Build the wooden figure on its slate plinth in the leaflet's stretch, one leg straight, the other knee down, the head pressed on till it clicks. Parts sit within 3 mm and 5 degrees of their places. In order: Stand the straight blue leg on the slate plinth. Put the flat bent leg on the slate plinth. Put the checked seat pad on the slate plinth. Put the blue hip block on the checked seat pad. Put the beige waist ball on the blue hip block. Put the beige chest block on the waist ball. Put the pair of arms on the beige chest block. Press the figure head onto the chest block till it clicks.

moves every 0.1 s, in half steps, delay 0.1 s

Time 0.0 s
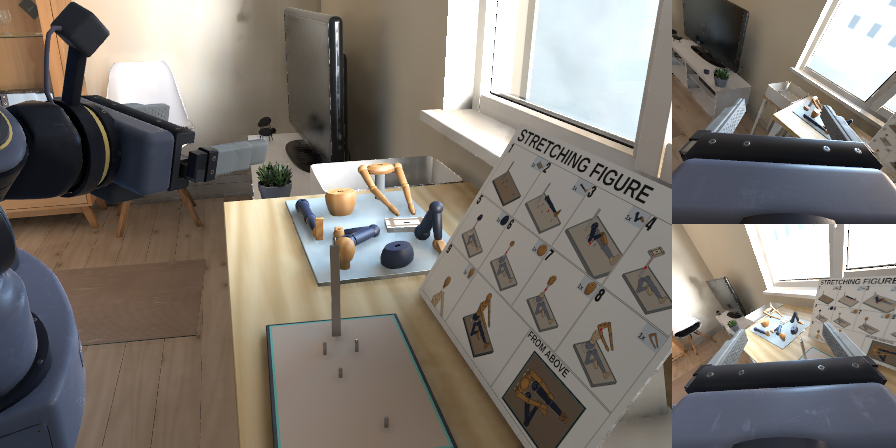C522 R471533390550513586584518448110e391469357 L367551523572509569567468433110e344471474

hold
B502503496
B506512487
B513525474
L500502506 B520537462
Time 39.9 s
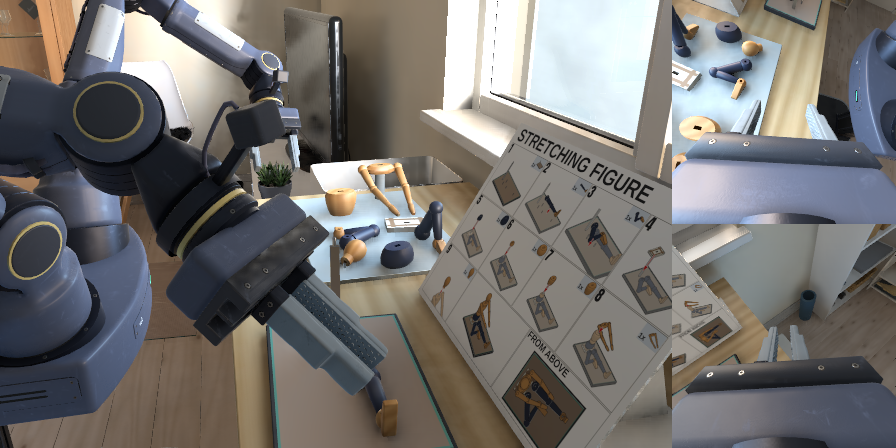C522 R505561333572561468459501409017e386511346 L473585525511570430405488472061e403501558

L536510473516536499497e561530507
L537512475514536497500
L537512475514536494497
L537512475514538494500
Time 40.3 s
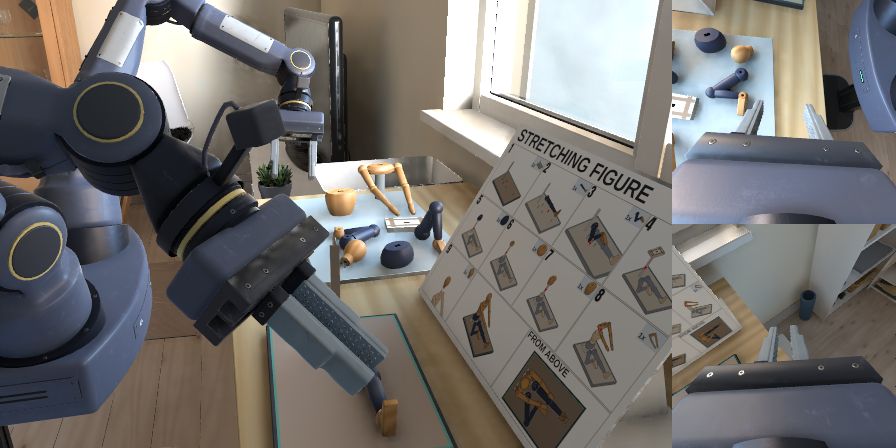C522 R505561333572561468459501409017e386511346 L480587521497576436401490493058e413505559

L540510475514538494496
L540510475514536494500
L540512475514536492497
L538512476513536490500
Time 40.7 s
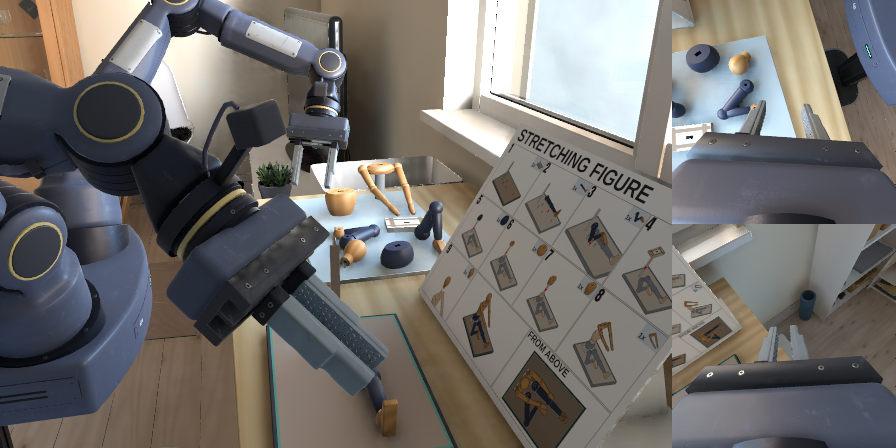C522 R505561333572561468459501409017e386511346 L488589515484583446402493519051e426511556

L541512476513536490497
L543512475513536490500
L543512475511536489497
L540514478510536487500
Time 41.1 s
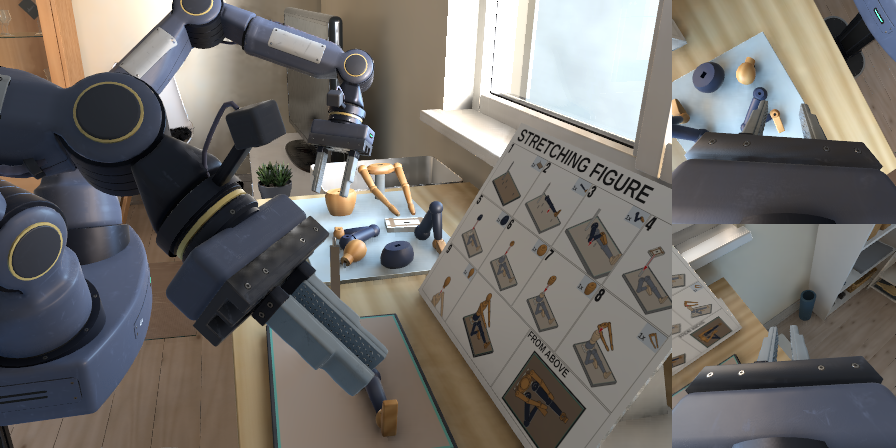C522 R505561333572561468459501409017e386511346 L497592510477588459410496543045e438516549

L538520479509534489497
L535526482507528490500
L526530486506520492500
L513530493503512494500
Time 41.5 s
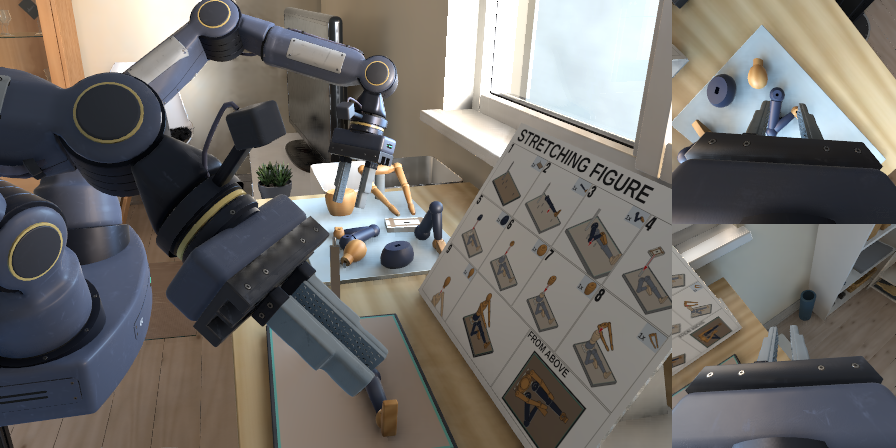C522 R505561333572561468459501409017e386511346 L506596506475592471422499563039e447521542

L504524499
hold
hold
L497498500
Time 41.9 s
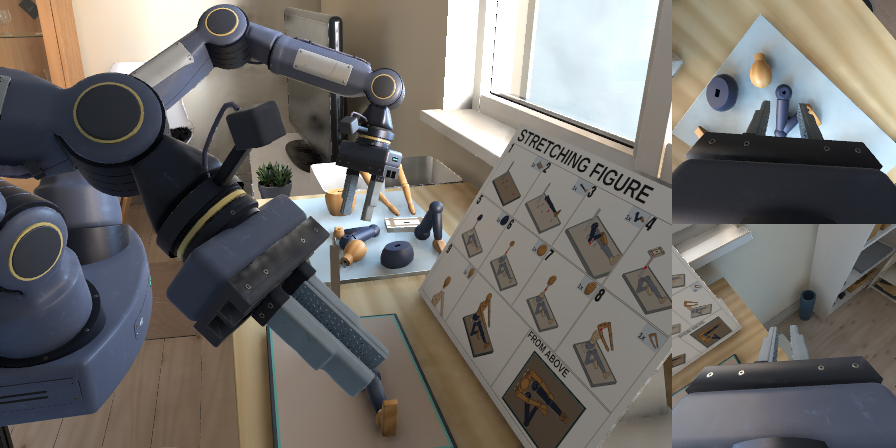C522 R505561333572561468459501409017e386511346 L508601505475593473426500567039e450524540

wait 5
L496498501
hold
hold
R497498503 L499498501
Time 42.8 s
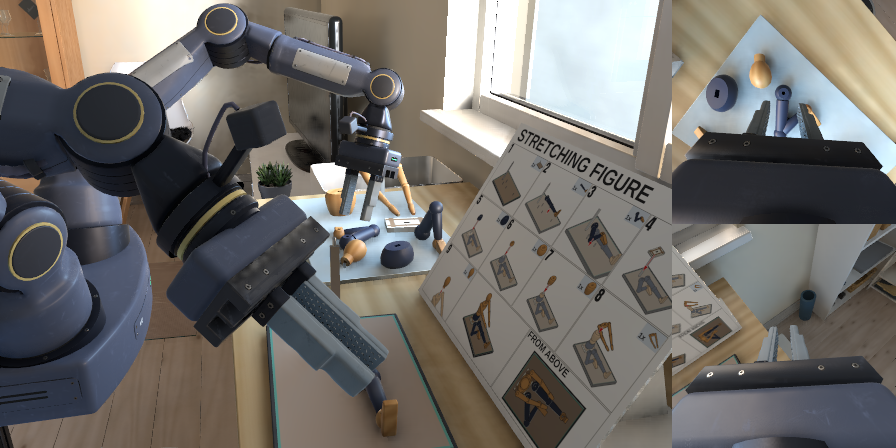C522 R505561333572561468459501409017e386511346 L507601505476593473426500567039e449523541

hold
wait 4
L496516499
L496536496
L494546494e511522506
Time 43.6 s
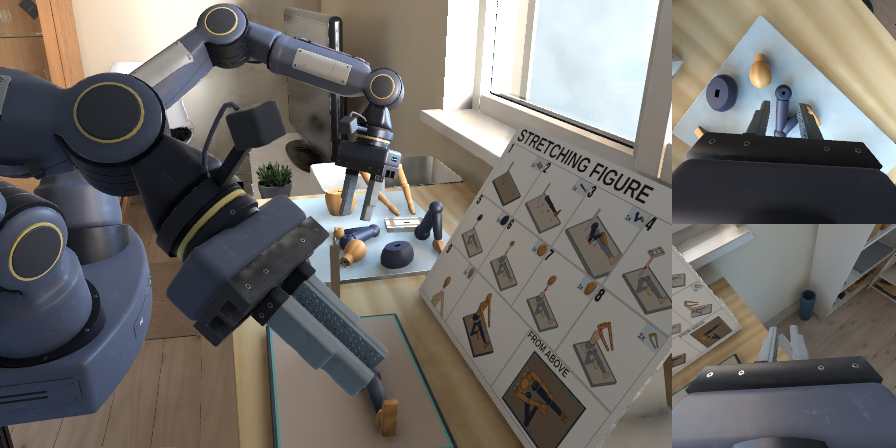C522 R505561333572561468459501409017e386511346 L507602505476593473426500567039e449524541

L494544494e510522507
L493536496
L496526499
L497512500
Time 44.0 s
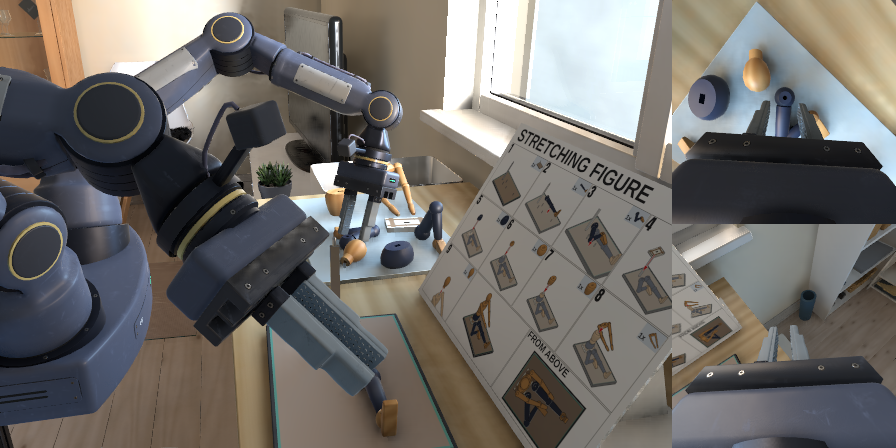C522 R505561333572561468459501409017e386511346 L506611503475593473426500567039e451528542

hold
hold
L497498500500500500474
hold
hold
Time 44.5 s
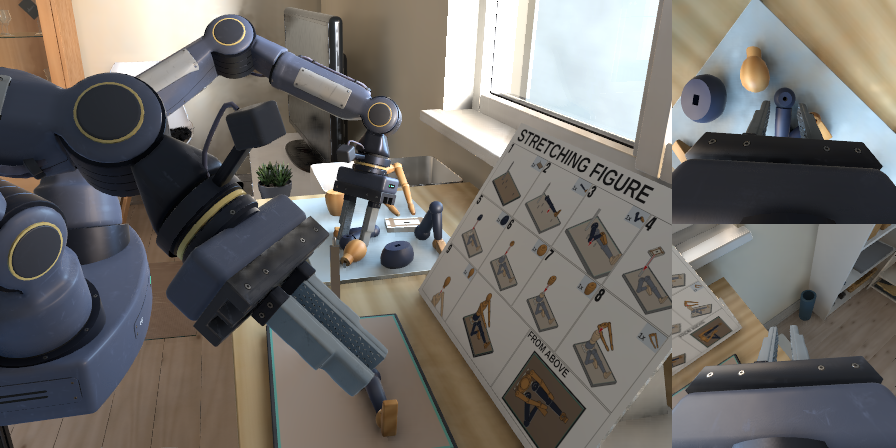C522 R505561333572561468459501409017e386511346 L506613503476593473426500567039e452528542

L499498501
hold
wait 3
L499498501500500500510
L499498501500500500504
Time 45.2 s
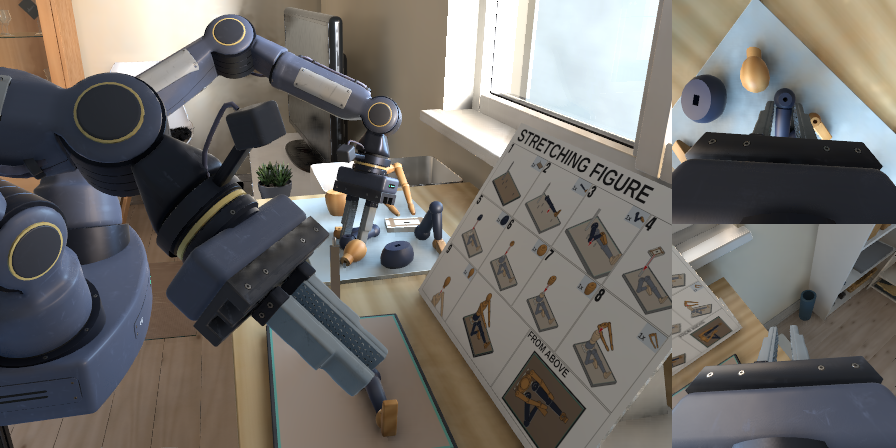C522 R505561333572561468459501409017e386511346 L506613503476593473426500567028e452528542

hold
hold
hold
hold
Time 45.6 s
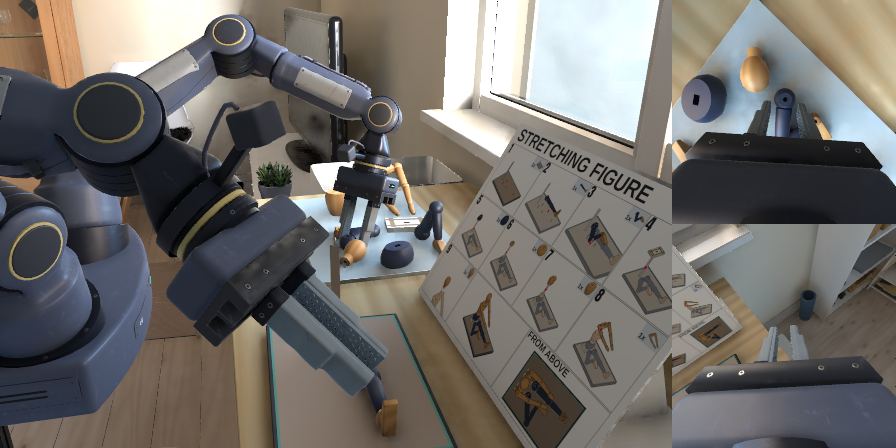C522 R505561333572561468459501409017e386511346 L506613503475593473426500567032e452528542

L500500503
L504500507
L506500509500500500481
L503500506
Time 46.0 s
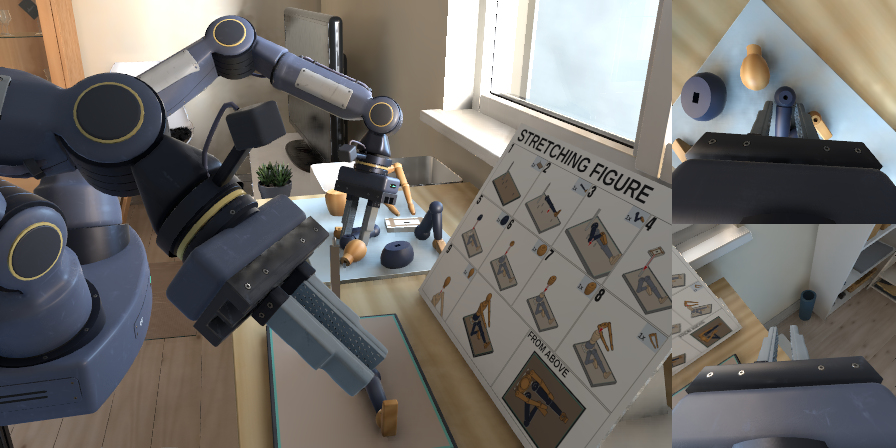C522 R505561333572561468459501409017e386511346 L507613504475593473426500567025e452529541

hold
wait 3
L497480500
L493460499499496499500
L480450486494486503500
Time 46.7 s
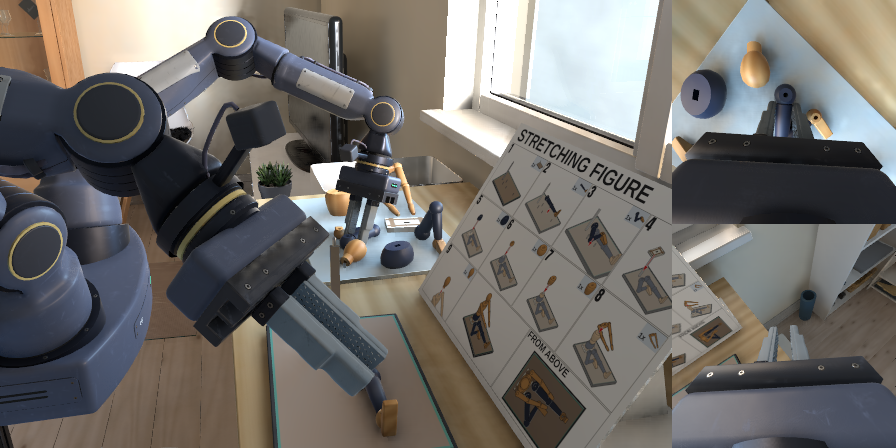C522 R505561333572561468459501409017e386511346 L507612504475593473426499567022e452529541

L465458473490476507500
L456470464489468508500
L456478462489464508500
L456482462486464508500
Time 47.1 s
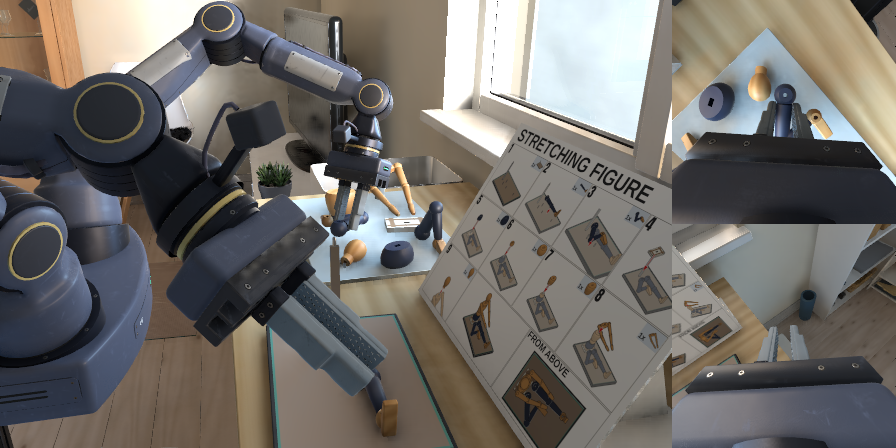C522 R505561333572561468459501409017e386511346 L501603498478590463415500552022e444520545

L458482463484464507500
L456482462484464507500
L458482463484464504500e459476524
L458482463484466504500e456476524
